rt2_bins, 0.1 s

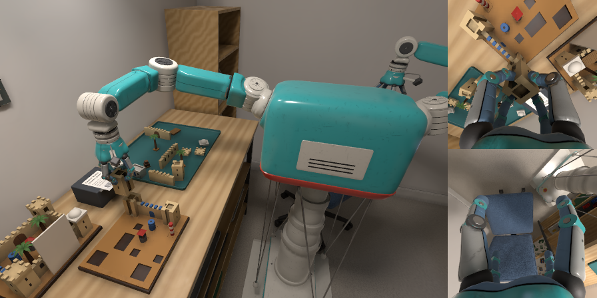R 344 -240 260, 0 0 -100, 0 100 0, 126, tips 0 -73 123, 72 0 123, 0 72 123, -72 0 123. L -317 589 184, 0 -1 -100, -100 0 0, 28, tips 0 21 124, 22 0 122, 0 -20 123, -24 0 123. Base. Camera -759 158 632, 81 22 -54, 27 -96 1

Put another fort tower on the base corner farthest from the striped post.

0 128 128 128 128 128 128 0 128 128 128 128 128 128 128 128 128 128 128 128 113 128 120 128 128 128 230 128 128 128 128 128 128 128 128 128 128 128 128 128 128 128
